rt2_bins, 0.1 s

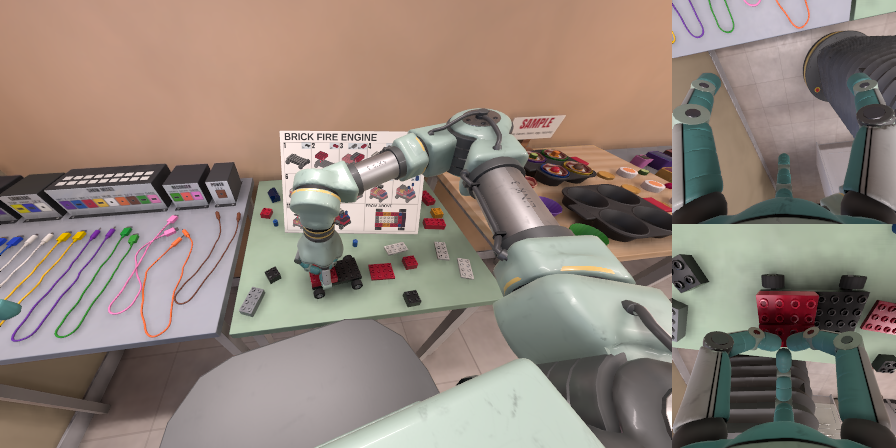R 391 -83 64, 1 0 -100, -54 -84 0, 8, tips 0 -12 132, 10 6 132, -10 6 132. L 299 368 290, 0 0 -100, 17 -99 0, 142, tips 0 82 147, 71 -41 147, -71 -41 147. Base. Head -18 45. Camera 102 -23 527, 67 -22 -71, -31 -95 0

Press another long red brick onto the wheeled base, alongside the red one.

0 129 128 128 128 128 128 241 128 128 128 128 128 128 128 128 128 128 128 128 128 128 128 0 128 128 128 128 128 128 128 128 128 128 128 128 128 128
